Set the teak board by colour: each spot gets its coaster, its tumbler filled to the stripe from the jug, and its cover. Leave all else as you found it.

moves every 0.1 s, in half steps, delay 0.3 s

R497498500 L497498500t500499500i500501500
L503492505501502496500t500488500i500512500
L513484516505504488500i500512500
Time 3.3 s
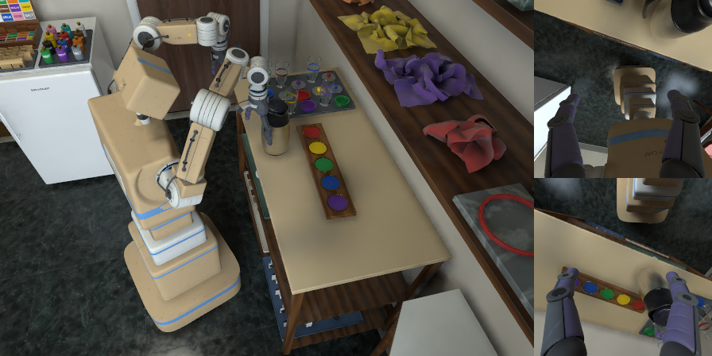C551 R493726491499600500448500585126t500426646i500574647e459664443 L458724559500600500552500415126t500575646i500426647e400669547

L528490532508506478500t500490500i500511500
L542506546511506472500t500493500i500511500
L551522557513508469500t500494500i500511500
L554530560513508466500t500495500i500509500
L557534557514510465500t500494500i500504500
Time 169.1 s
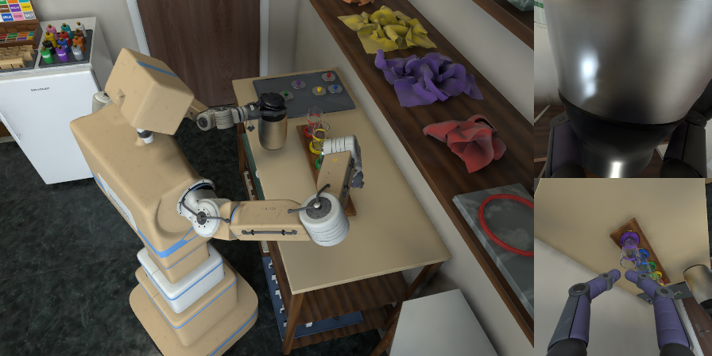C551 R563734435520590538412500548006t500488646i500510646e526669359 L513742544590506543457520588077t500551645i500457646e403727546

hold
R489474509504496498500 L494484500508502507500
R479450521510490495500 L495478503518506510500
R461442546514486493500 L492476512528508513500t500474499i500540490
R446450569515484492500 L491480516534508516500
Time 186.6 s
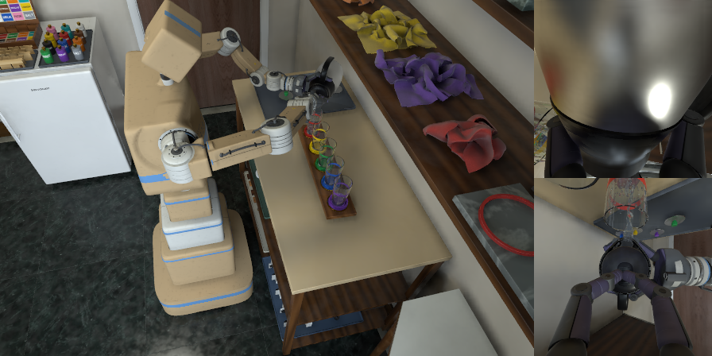C551 R555743558535545582408500540000t500492645i500506644e505696451 L566745571595497468508406533075t500545645i500453645e459715614

R486494480t500501500i500501501e502492489 Le508494494
R487494481t500498501i500505503
R492494488i500506503
Ri500503502
Rt500499500i500501500
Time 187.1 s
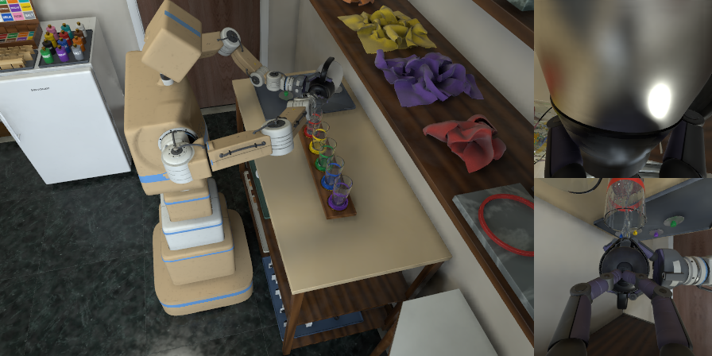C551 R553743556535545582408500540000t500491646i500506644e505695448 L566745570594497467508406533075t500545645i500453645e459715614

hold
hold
hold
hold
hold
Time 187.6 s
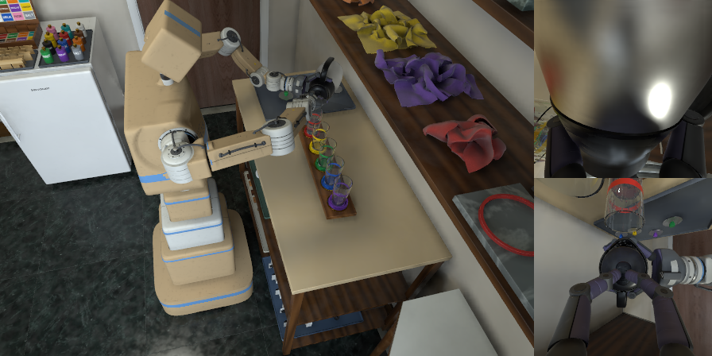C551 R553743555535545582408500539006t500489646i500511647e506694447 L566745570595497468508406533075t500545645i500453645e459715614

hold
hold
hold
hold
hold
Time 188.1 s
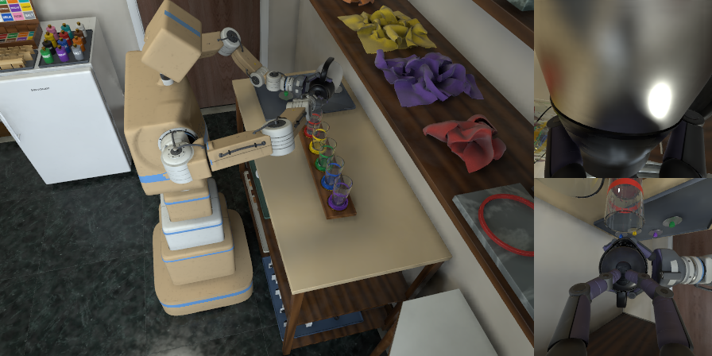C551 R553743555535545582408500539006t500489646i500511646e506694447 L566745570595497468508406533075t500545645i500453645e459715614

hold
hold
R501498508
R506500518
R504500517 L497490497508500499500
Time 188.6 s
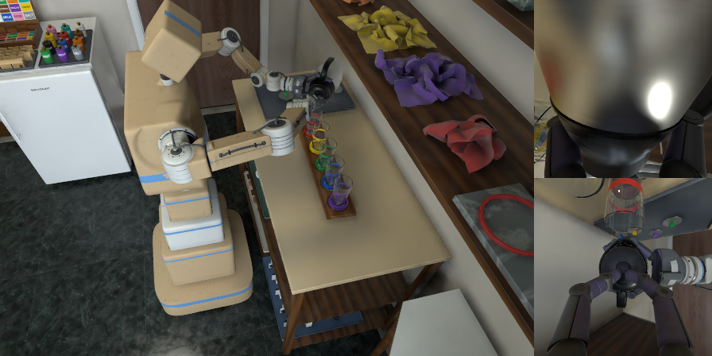C551 R553743555535545582408500539006t500489646i500511646e506694447 L566745570595497468508406533075t500545645i500453645e459715614

R500498506500500500500 L497490495
R498496499
Ri500501501
hold
hold
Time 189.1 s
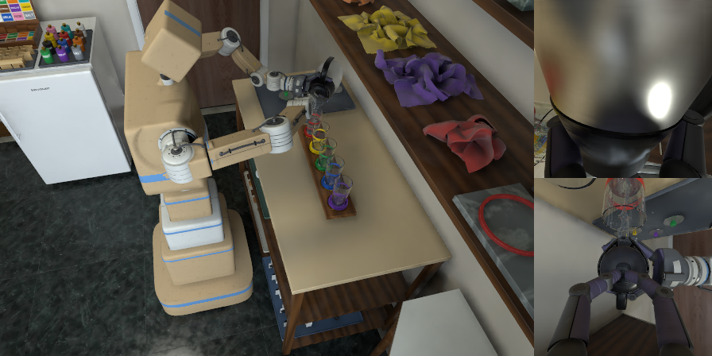C551 R554743558535545582408500539005t500489646i500510646e504695451 L566745571595497468508406533075t500545645i500453645e459715614

hold
R497496497i500501502
R494494489
R490494478
R491494479
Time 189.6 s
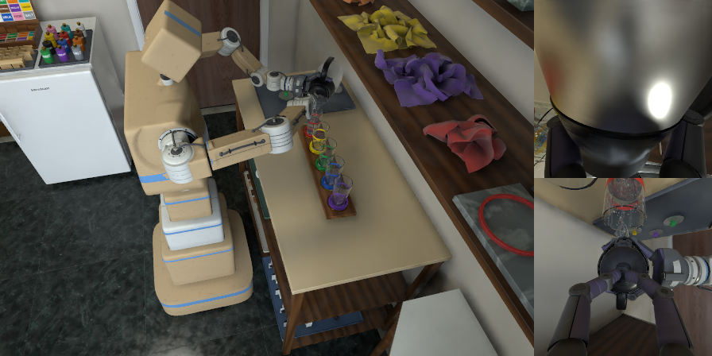C551 R554743558535546582408500539005t500489646i500510646e504695451 L566745571595497468508406533075t500545645i500453645e459715614

R493496486
hold
hold
Ri500500499
hold
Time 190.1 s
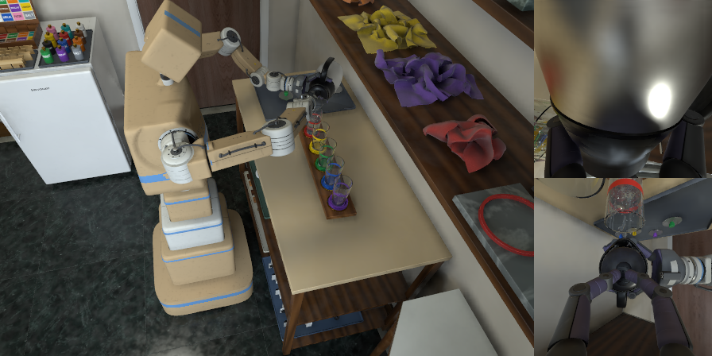C551 R553743555535545582408500539006t500489646i500511647e506694447 L566745570595497468508406533075t500545645i500453645e459715614

hold
hold
hold
hold
hold
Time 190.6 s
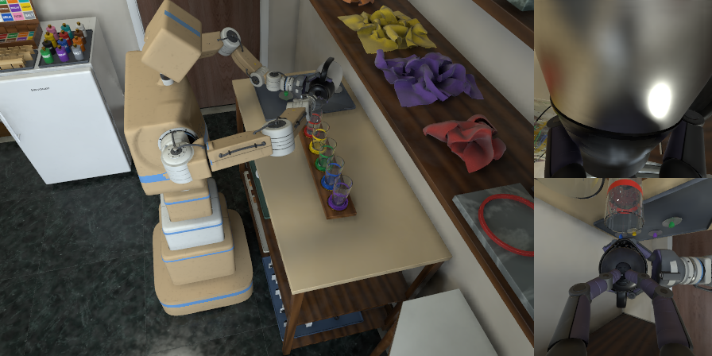C551 R553743555535545582408500539006t500489646i500511647e506694447 L566745570595497468508406533075t500545645i500453645e459715614

hold
hold
hold
hold
hold
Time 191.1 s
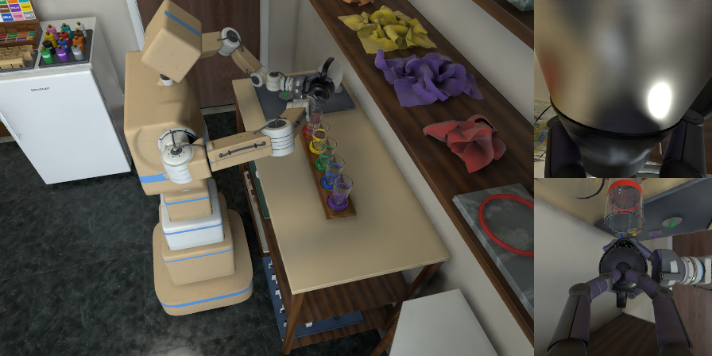C551 R553743555535545582408500539006t500489646i500511647e506694447 L566745570595497468508406533075t500545645i500453645e459715614

R502498510
R507498519
R501498511
R495496493
R492494482
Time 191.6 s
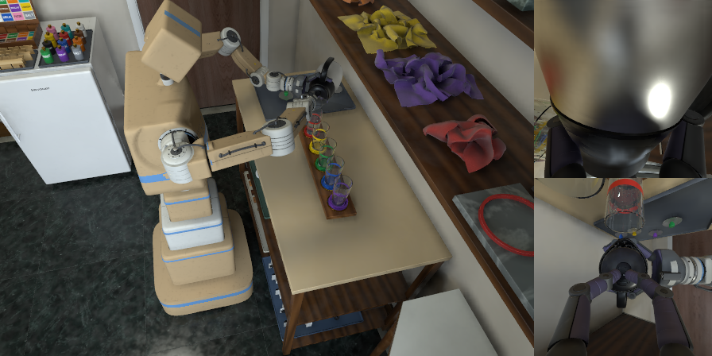C551 R553743556535545582408500539006t500489646i500511647e505695448 L566745570595497468508406533075t500545645i500453645e459715614

R490492481
R493492486i500501501
hold
hold
hold
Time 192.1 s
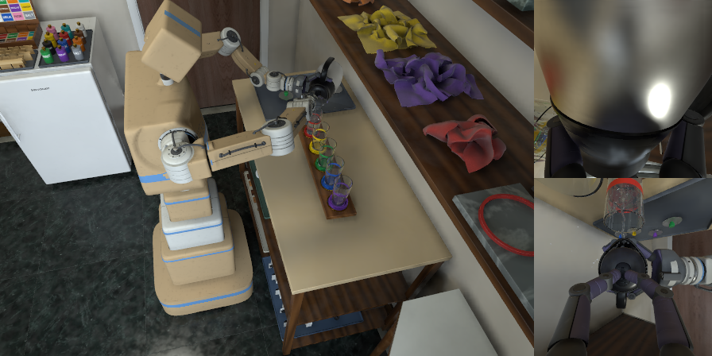C551 R553743555535545582408500539005t500489646i500510646e506695448 L566745570595497468508406533075t500545645i500453645e459715614

hold
hold
hold
hold
hold
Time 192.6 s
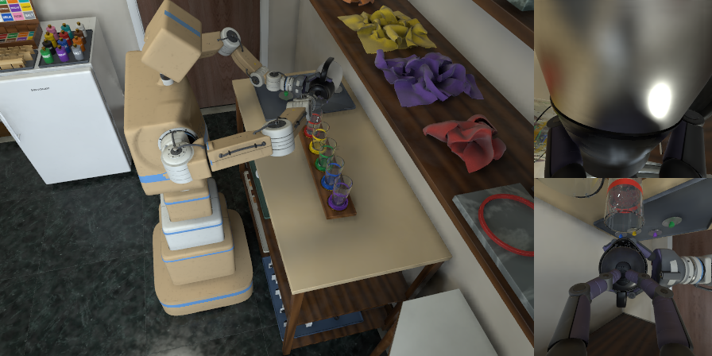C551 R553743555535545582408500539006t500489646i500511647e506694447 L566745570595497468508406533075t500545645i500453645e459715614

hold
hold
hold
hold
hold
